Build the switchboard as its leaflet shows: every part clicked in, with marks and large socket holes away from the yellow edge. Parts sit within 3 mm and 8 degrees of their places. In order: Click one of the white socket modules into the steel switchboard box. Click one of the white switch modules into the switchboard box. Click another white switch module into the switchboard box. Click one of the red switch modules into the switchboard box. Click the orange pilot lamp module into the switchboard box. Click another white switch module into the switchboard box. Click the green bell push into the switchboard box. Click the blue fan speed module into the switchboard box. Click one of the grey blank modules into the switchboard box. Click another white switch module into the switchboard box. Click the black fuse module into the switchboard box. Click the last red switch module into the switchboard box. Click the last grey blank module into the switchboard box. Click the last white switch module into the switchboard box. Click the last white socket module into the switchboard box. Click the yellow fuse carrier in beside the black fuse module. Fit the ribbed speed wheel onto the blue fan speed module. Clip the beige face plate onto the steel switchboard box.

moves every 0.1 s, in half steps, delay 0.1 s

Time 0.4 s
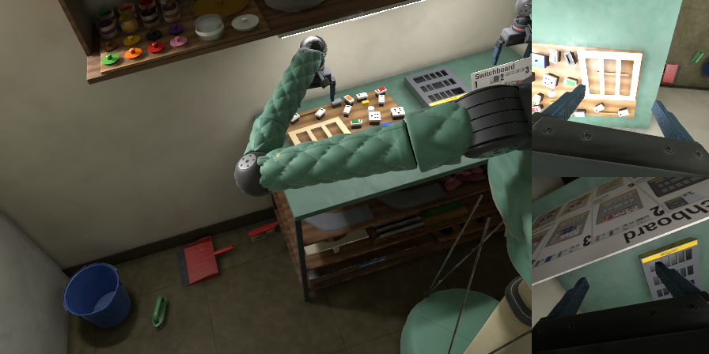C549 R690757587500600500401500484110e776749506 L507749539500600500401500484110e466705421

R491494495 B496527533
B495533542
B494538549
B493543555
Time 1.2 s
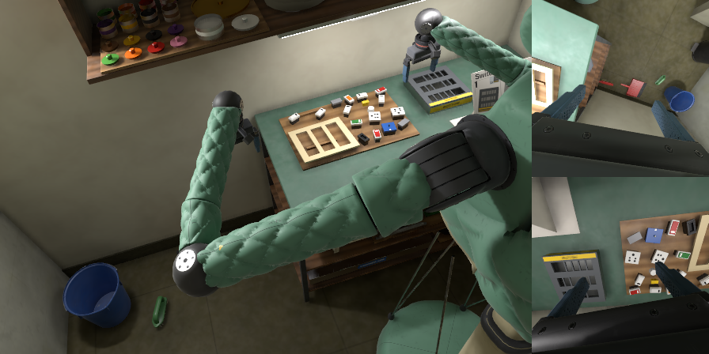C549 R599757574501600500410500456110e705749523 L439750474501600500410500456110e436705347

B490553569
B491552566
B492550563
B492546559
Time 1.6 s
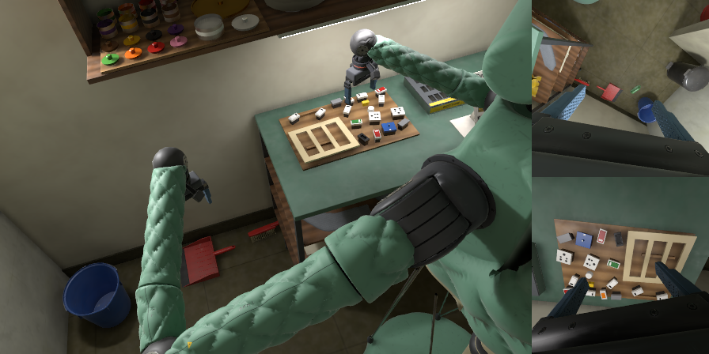C549 R543757550501600500421500438110e657749522 L406750420501600500421500438110e429705295

B492542554
B494537548
B495532541
B496527534
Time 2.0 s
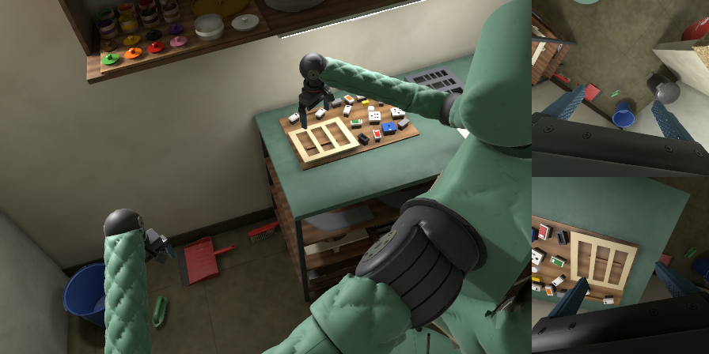C549 R503757524501600500432500426110e623749515 L389750373500600500432500426110e431706258

B497520525
B498513516
B499506508
hold
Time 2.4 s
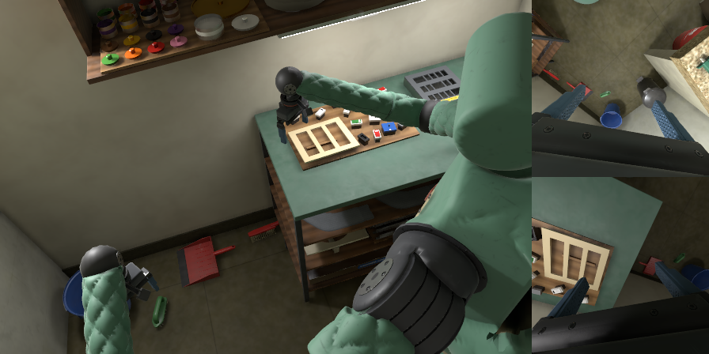C549 R493757516501600500435501424110e611749511 L386750360501600500435500424110e433706244

hold
hold
hold
hold
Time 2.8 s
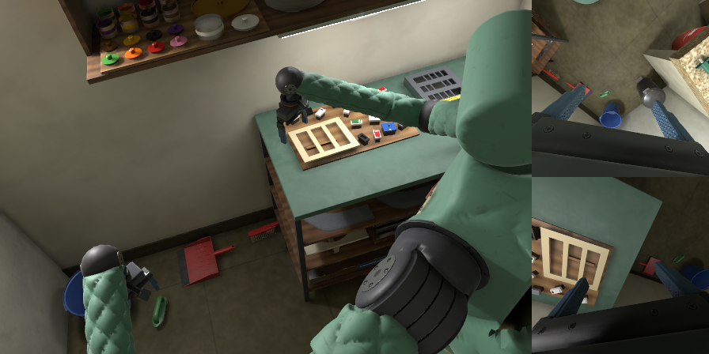C549 R493757516500600500435500424110e610749511 L386749361500600500435500424110e433706243

L500498496
hold
hold
hold
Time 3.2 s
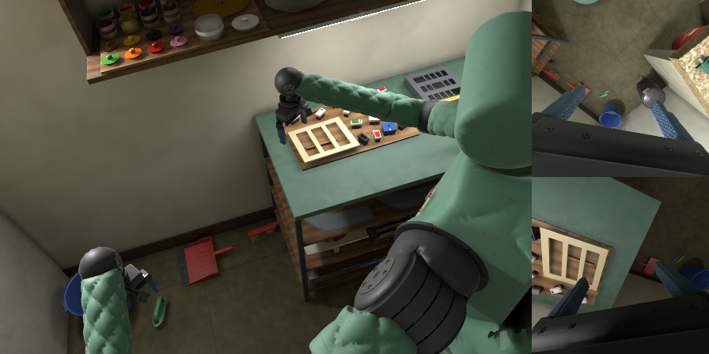C549 R493757516500600500435500424110e610749511 L386750361500600500435500424110e433706243

E488498
E465495
R501496497 E433491
E401487
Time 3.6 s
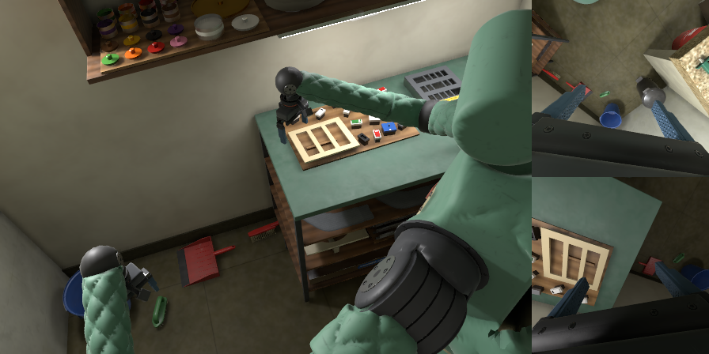C549 R493757516500600500435500424110e610749511 L386750361500600500435500424110e433706244

E375484
E358481
E351480
E357481
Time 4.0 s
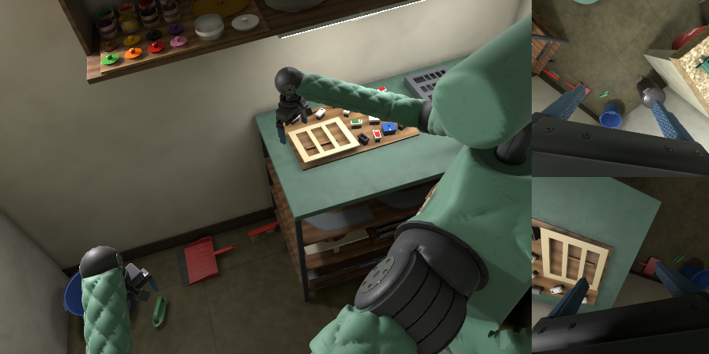C549 R493757516500600500435500424110e610749511 L386750361500600500435500424110e433706244

E372483
E399486
E432491
hold
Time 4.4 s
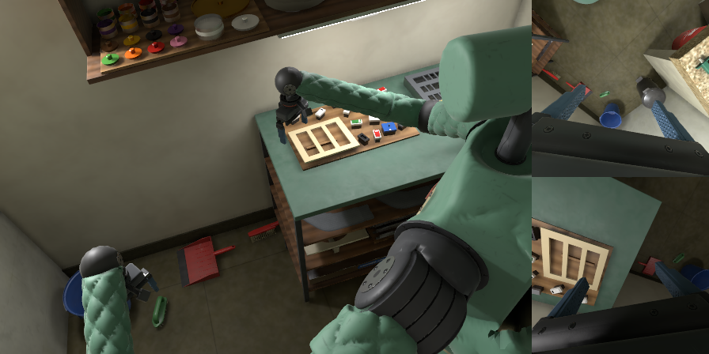C549 R493757516500600500435500424110e610749511 L386750361500600500435500424110e433706244

hold
hold
hold
hold
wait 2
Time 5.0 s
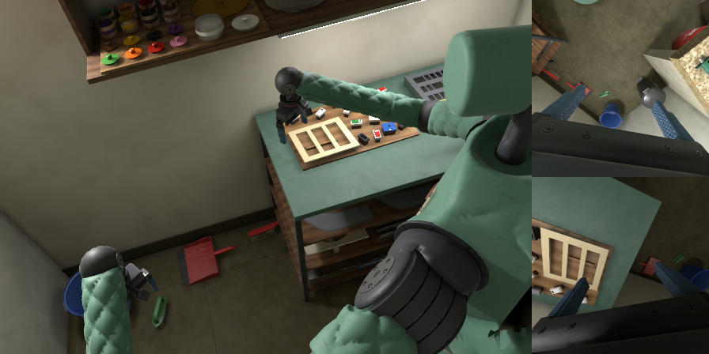C549 R493757516500600500435500424110e610749511 L386750361500600500435500424110e433706244

Re494488510
Re503466528
Re508452540
Re508448540
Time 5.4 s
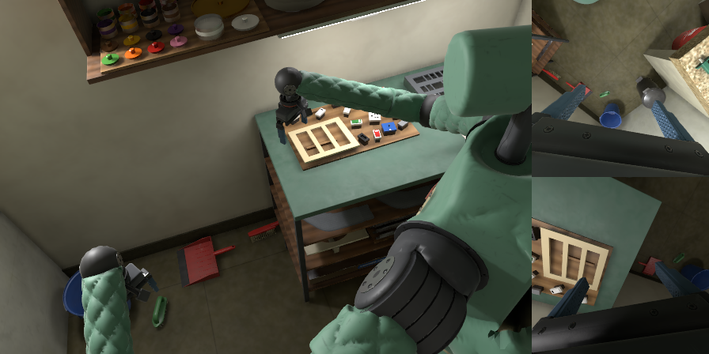C549 R493757516500600500435501424110e613743517 L386750361500600500435500424110e433706244

Re506446538
Re504452532
R504498500
hold
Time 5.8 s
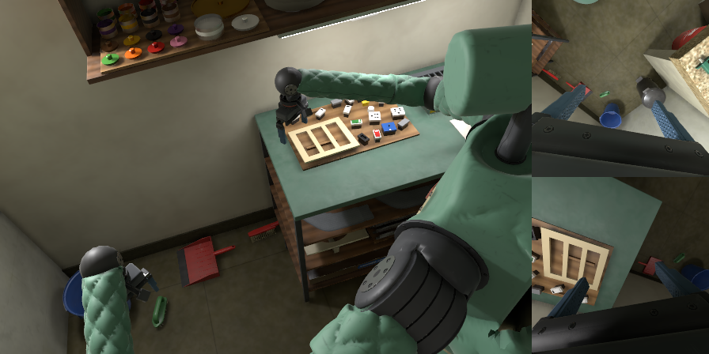C549 R493757516500600500435500424110e615734523 L386750361500600500435500424110e433706243

hold
R514502509500504500460e509480514
R531506521500508500460e529462523
R554512539500516502460e551470516
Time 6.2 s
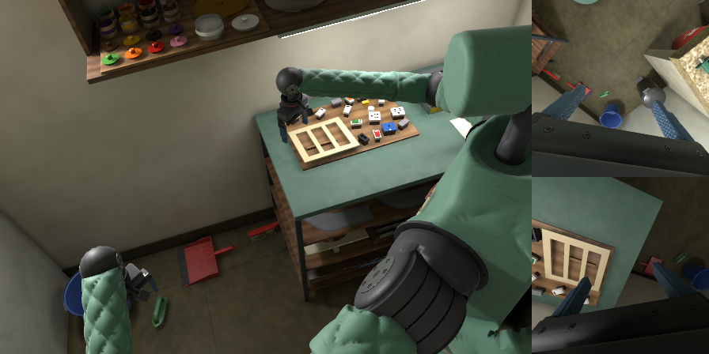C549 R496758518501600500433501426080e620729526 L386750361500600500435500424110e433706244

R575520555500524502500
R589526566498528500500
R593526568498530500500
R593528568500530500500
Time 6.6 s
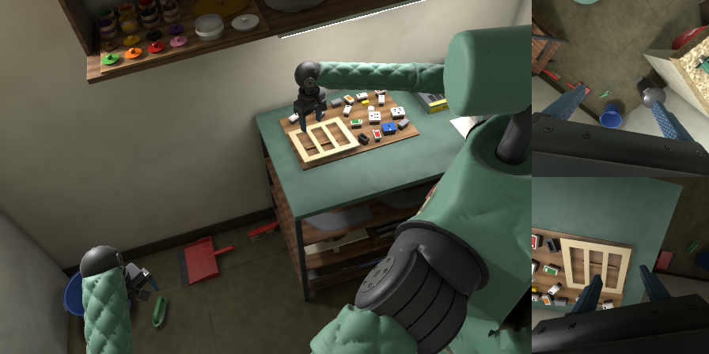C549 R513763532500600499419500441062e639725526 L386749361500600500435500424110e433706243

R591528568500530500500
R591528568500530500500
R591528568500528500500
R593526570500530500500
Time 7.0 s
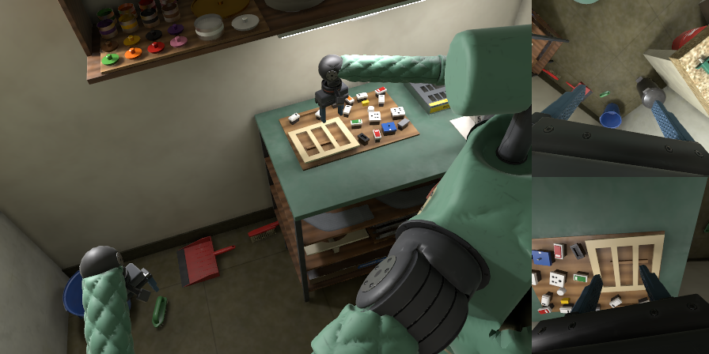C549 R533770547500600499408500460062e658719524 L386750361500600500435500424110e433706244

R593526570502530500500
R591526568502528500500e554464493
R593528568500530500500
R591528568500530500500
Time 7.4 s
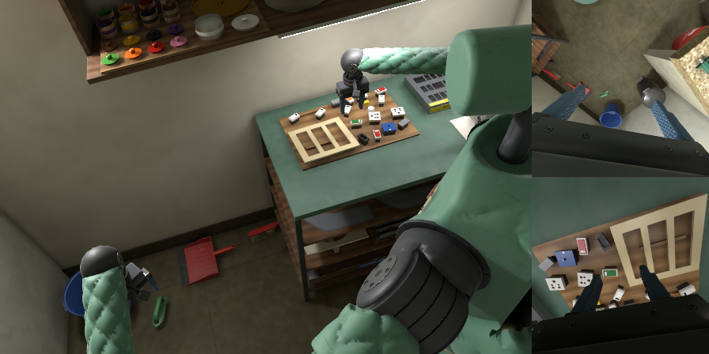C549 R556777565500600499401500485062e673709522 L386749361500600500435500424110e433706244

R589534564500530500500
R583542560500530500500e527496487
R577548556502526500500e519508485
R558554541502518500500e506516490
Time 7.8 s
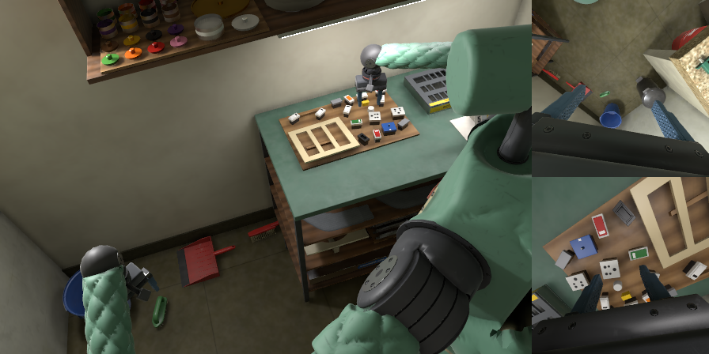C549 R572786577500600499400500505062e682705519 L386749361500600500435500424110e433706244

R535552524500508500500
R516542509500502500500
R506526500
R500510496
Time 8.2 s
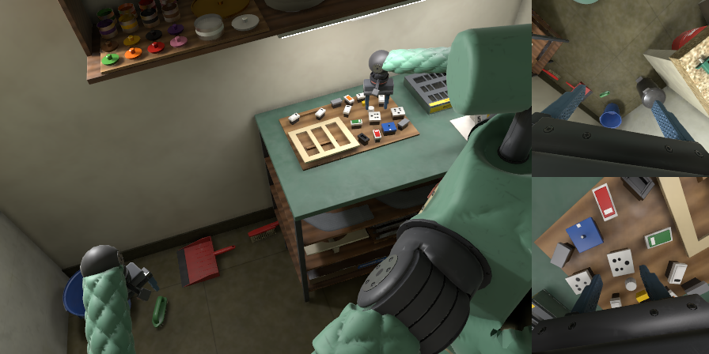C549 R576796581500600499400500508062e682707518 L386749361500600500435500424110e433706244

hold
hold
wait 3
R500496496
R500494496
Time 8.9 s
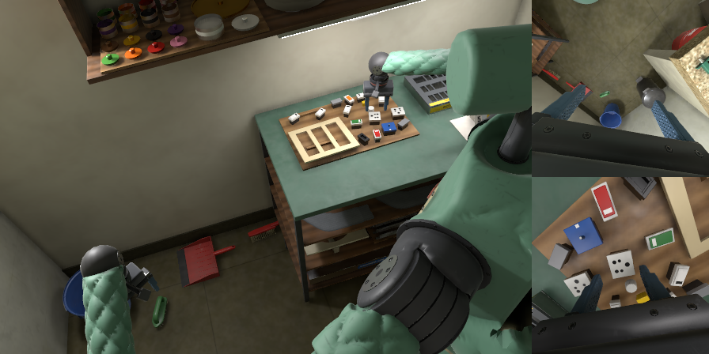C549 R576797580500600499400500508062e682708518 L386749361500600500435500424110e433706244

hold
hold
hold
R500514494502500500500
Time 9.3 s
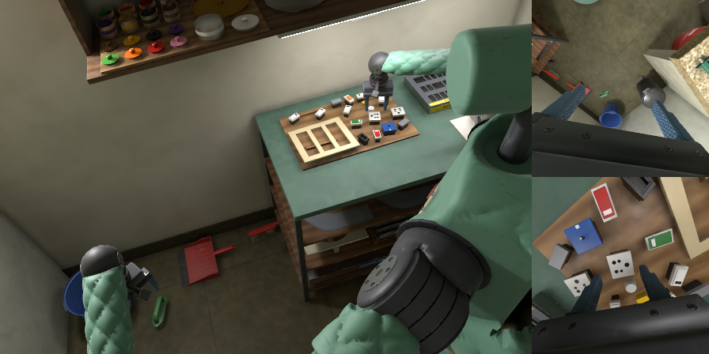C549 R576796580500600499400500508062e682708518 L386749361500600500435500424110e433706244

R498532494
R498538496
R500532498
R502522498
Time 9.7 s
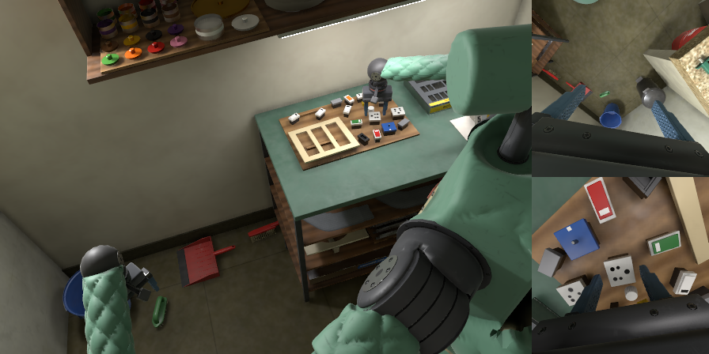C549 R576804580500600500400500508062e680712517 L386749361500600500435500424110e433706244

R502510498502502500460
R502500498502502500460
R500496498500500500460
R500496498500500500460
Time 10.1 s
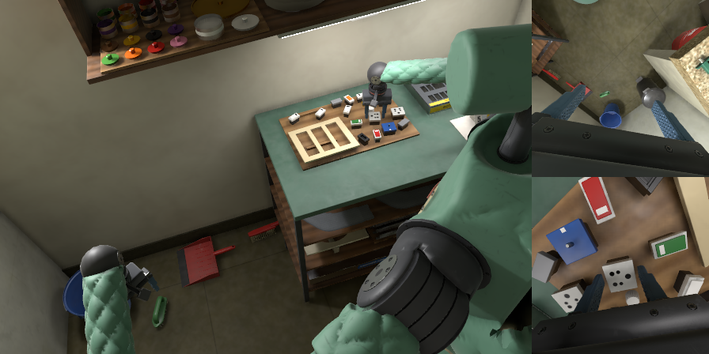C549 R576806580500600500400500509045e680713517 L386749361500600500435500424110e433706244

R502496498500500500490
R502496498500500500490
R502494498500500500490
R500480498
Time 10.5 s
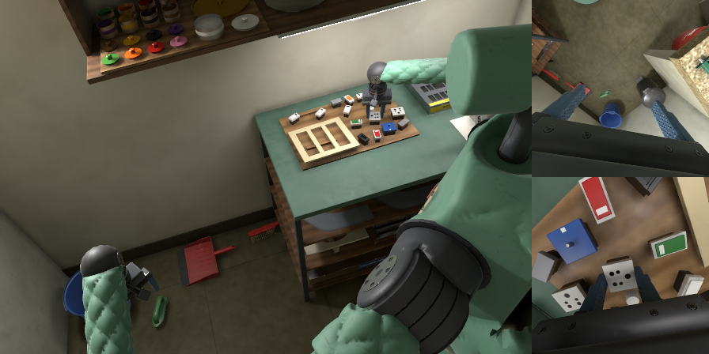C549 R576806580500600500400500509045e680713517 L386749361500600500435500424110e433706244

R502460500
R510432506500506500500
R523414515500514500500
R550428540500530500500
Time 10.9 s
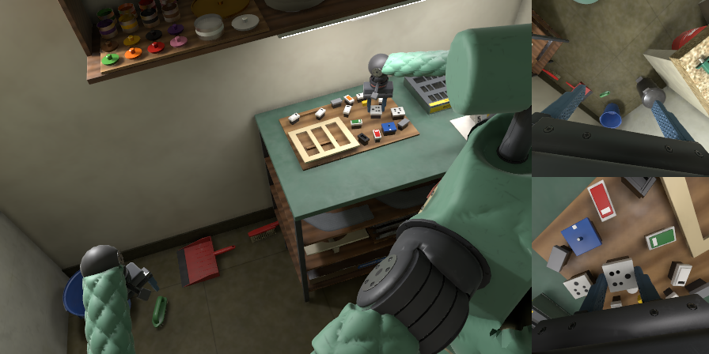C549 R579791583500600501401500517045e683705518 L386749361500600500435500424110e433706244

R575454563500542500500
R588474576500552502500
R590490576500554502500
R592496578500558500500
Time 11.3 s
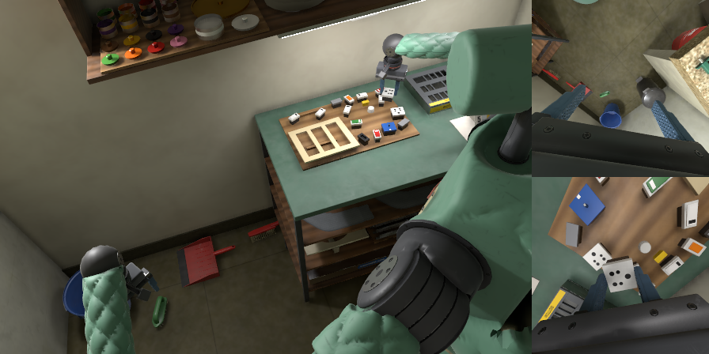C549 R596787598499600500413499549045e689697518 L386749361500600500435500424110e433706244

R590496576500558500500
R590496578502558500500e490504506
R588496576502556498500
R588496576502554498500
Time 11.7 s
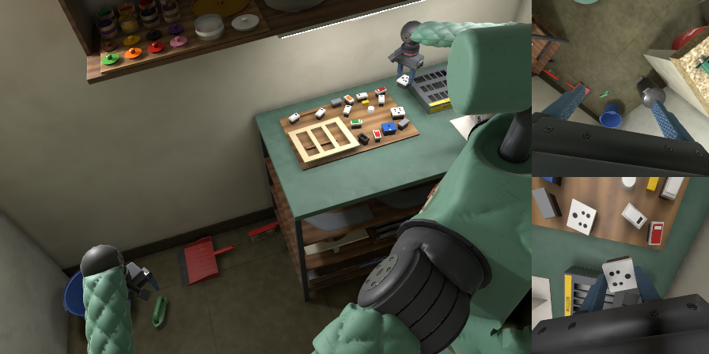C549 R615787616500600500443500582045e689695518 L386749361500600500435500424110e433706244

R585500572502550500500
R573508561502540500500
R556514545502530498500
R531516523502516498500
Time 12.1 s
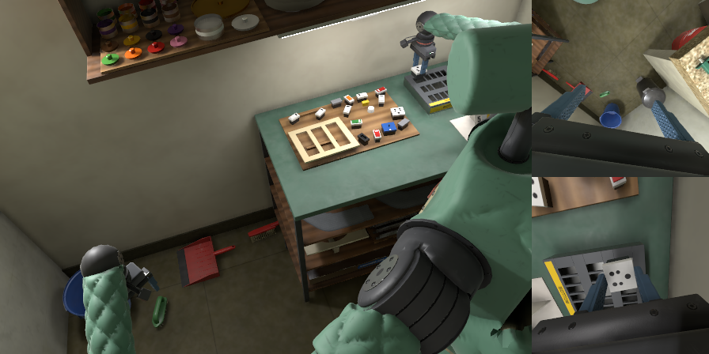C549 R632790631500600500473500596045e685700519 L386749361500600500435500424110e433706244

R510516506
R502508498500500500500
hold
R500496496
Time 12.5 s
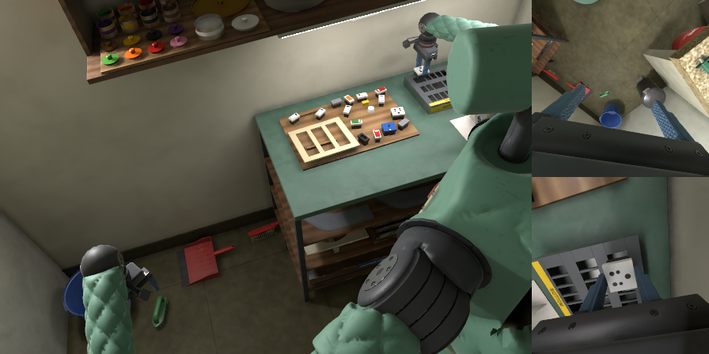C549 R633792631500600500474500596045e683703519 L386749361500600500435500424110e433706244

hold
R500498496
R500504496
R498512494
R498520494
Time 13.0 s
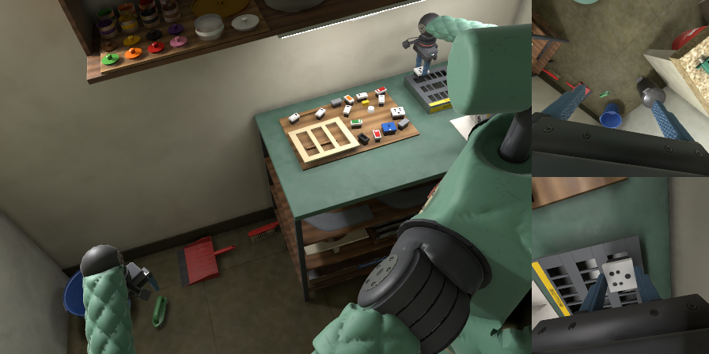C549 R632794631500600500473500596045e682704519 L386749361500600500435500424110e433706244

R502526496
R502526498
R500526496
R502528496502500498500
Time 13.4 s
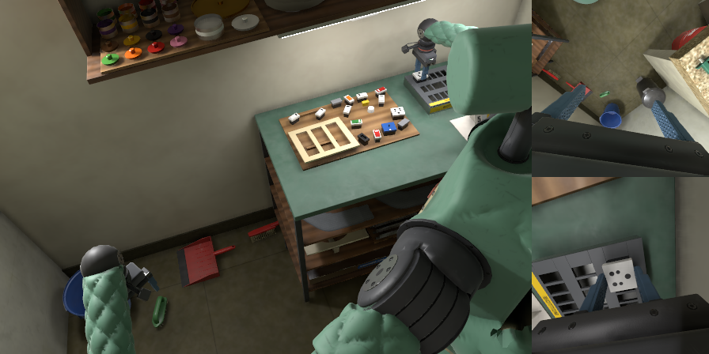C549 R632801631500600500473500596045e680708519 L386749361500600500435500424110e433706244

R502526498
R502522496
R502526498
R502514498
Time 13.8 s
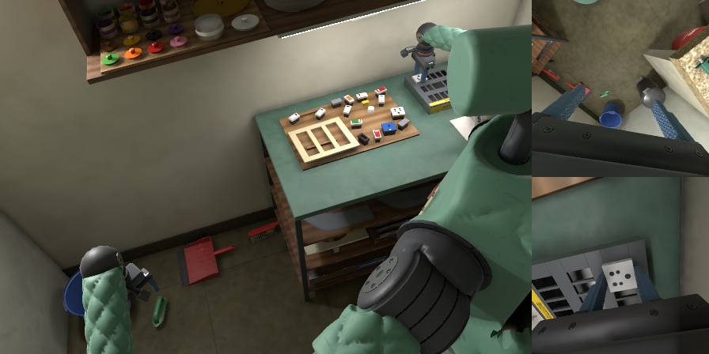C549 R632803631500600500474500596045e678710519 L386750360500600500435500424110e433706244

R502504498
R502500498
hold
hold
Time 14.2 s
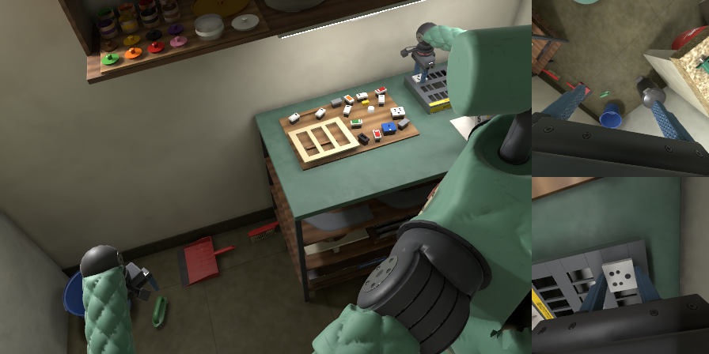C549 R632803631500600500474500596045e679710519 L386749361500600500435500424110e433706244

R502500496
R500494496
hold
hold
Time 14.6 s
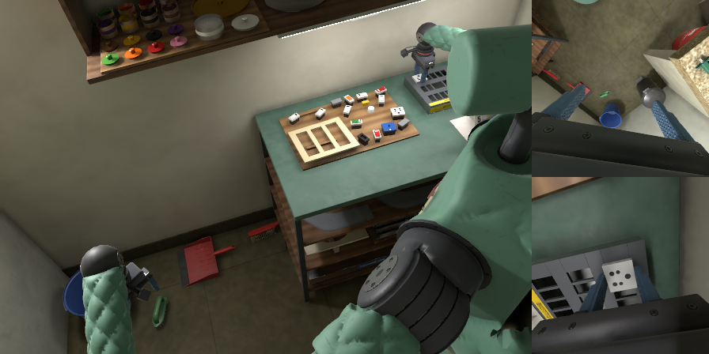C549 R632803631500600500474500596045e679709519 L386749361500600500435500424110e433706244

hold
R500494496500500500510
hold
hold
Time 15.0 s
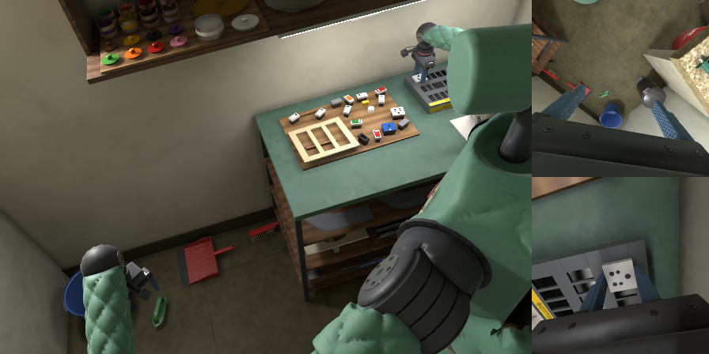C549 R632802631500600500474500596055e679709519 L386749361500600500435500424110e433706244

hold
R502496496500500500504
R502484496
R498468496
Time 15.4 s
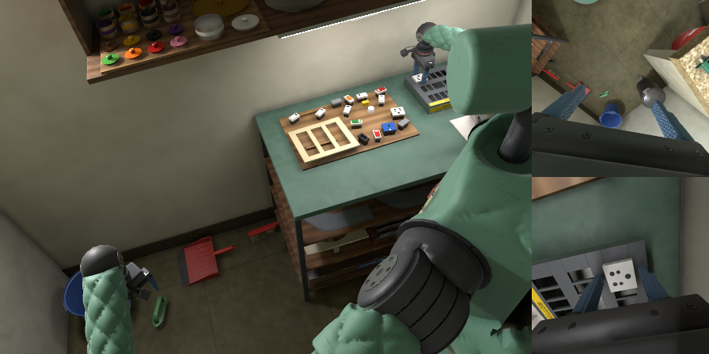C549 R632802631501600500474500596059e679709519 L386749361500600500435500424110e433706244

R471452487502486502500
R437444475502470500500
R406454466500454500500
R388476461498444500500
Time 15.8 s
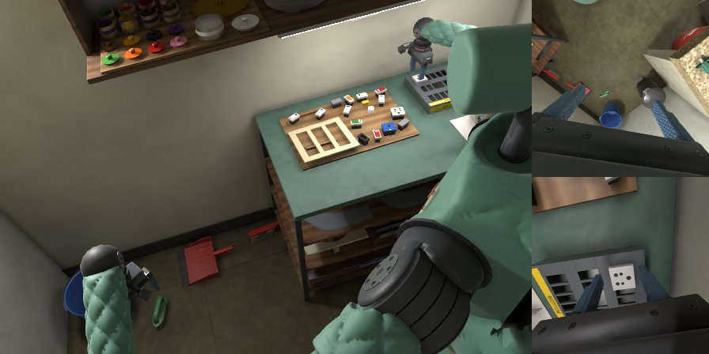C549 R619792626500600501454499589059e681705520 L386749361500600500435500424110e433706244

R384492459500438500500
R378496460500432500500
R380496458500426500500
R384496457500426500500
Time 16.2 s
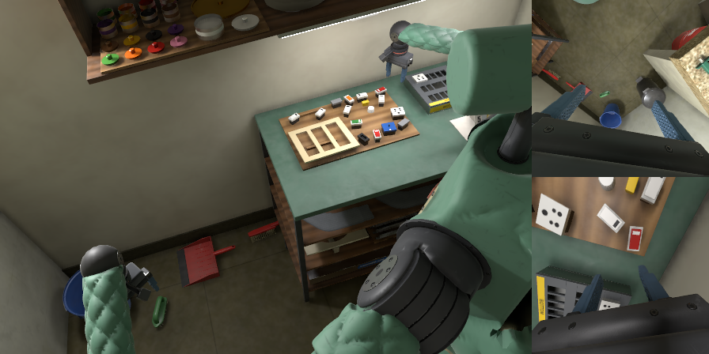C549 R596792619500600501420500560059e673711522 L386749361500600500435500424110e433706244

R384496457500426500500e433530517
R380496458500424500500
R380494460500424500500
R380496458500424500500
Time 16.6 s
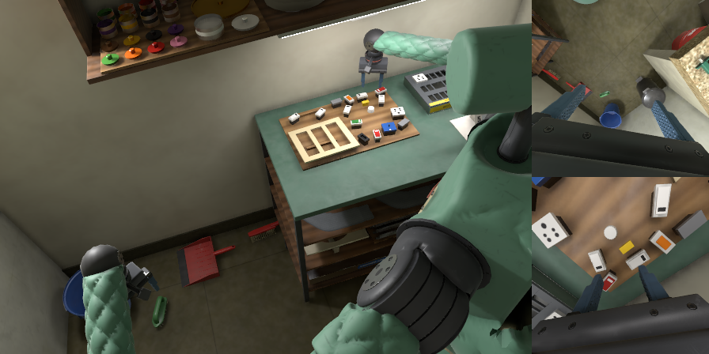C549 R566791609500600501400500498059e660717525 L386749361500600500435500424110e433706244

R384496459500428500500
R384496459500430500500
R380498458500432500500
R386500459500438500500
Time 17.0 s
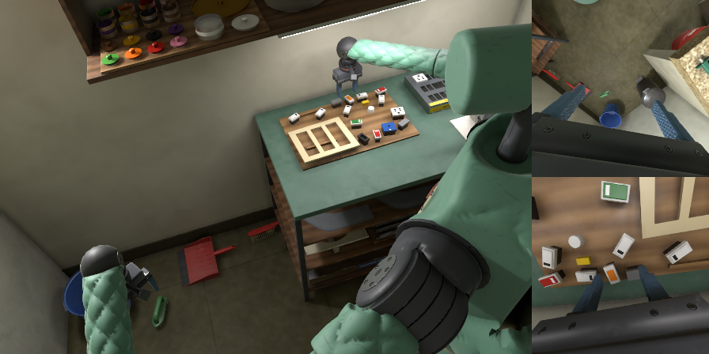C549 R543792601500600501413501451059e643722527 L386749361500600500435500424110e433706244

R400504465500448500500
R419510472500460500500e420514506
R447516480500474500500
R480518491
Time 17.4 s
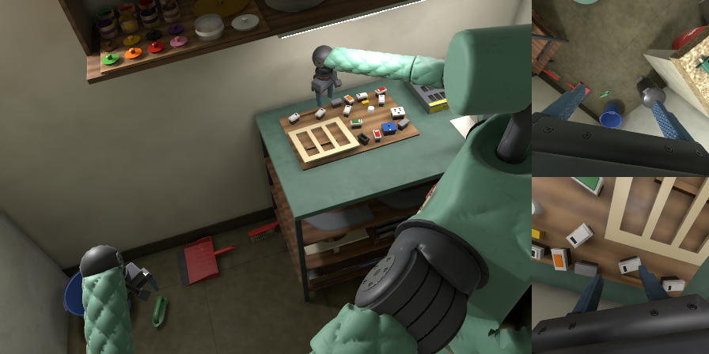C549 R521794594501600501437501422059e629725528 L386750361500600500435500424110e433706243

R498514496500498502500
hold
hold
hold
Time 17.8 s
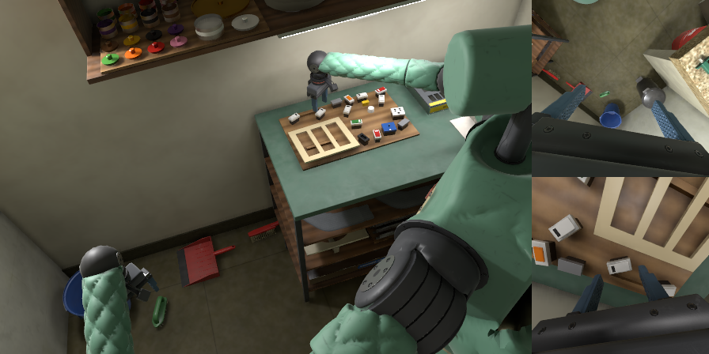C549 R520796594500600501438501422059e629726528 L386749361500600500435500424110e433706243

hold
R502498500
R504498502
R506498502
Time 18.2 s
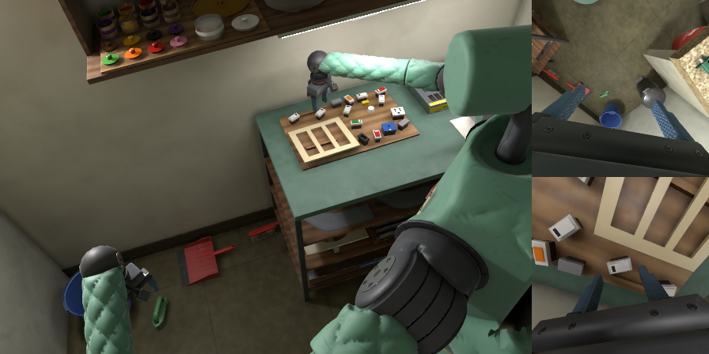C549 R521796594500600501438501422059e629726528 L386750361500600500435500424110e433706243

hold
hold
R502500500
R502514500
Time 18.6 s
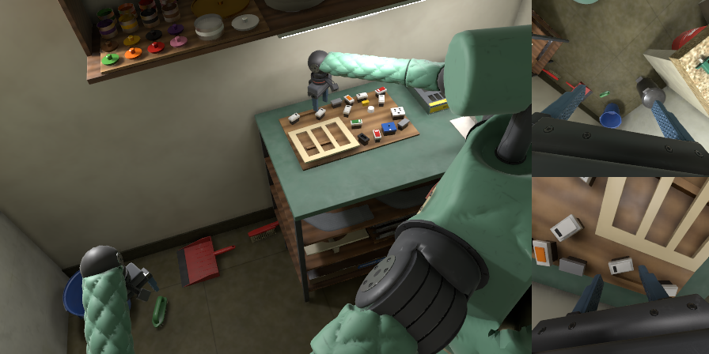C549 R521797594500600501438500422059e629726527 L386749361500600500435500424110e433706243

R500528498500502500500
R500536496
R502536498
R502524498
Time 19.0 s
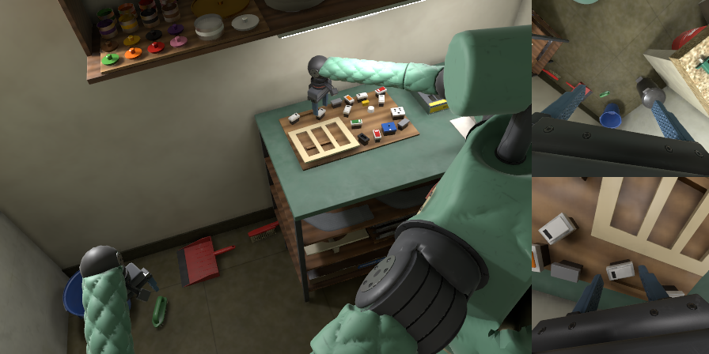C549 R521804594500600500437500422059e627729526 L386750361500600500435500424110e433706243

R502512498
R502502500
R502498500500500500460
R502496500500500500460
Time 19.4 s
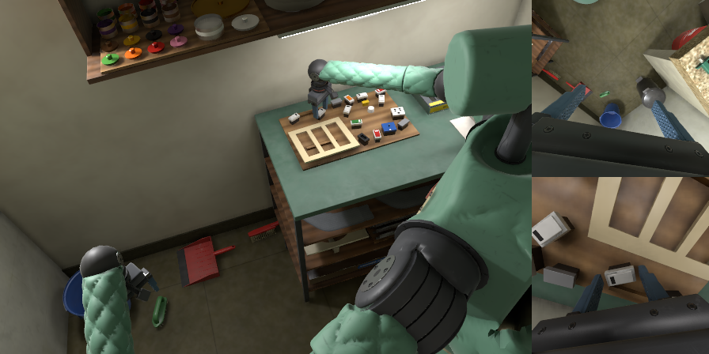C549 R521806594500600501437501422059e626729526 L386749361500600500435500424110e433706243

R502498500500500500460
R502498500500500500460
R502498498500500502490
R502498498500500502490
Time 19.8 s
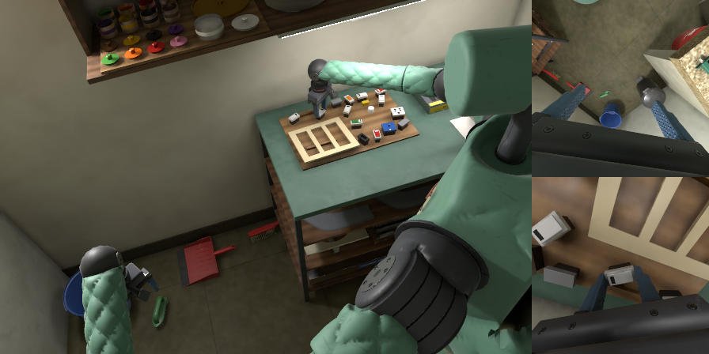C549 R521806594500600500437500422045e626729526 L386750361500600500435500424110e433706243

R504496500500500500490
R502482500
R504462500
R512434501500498500500
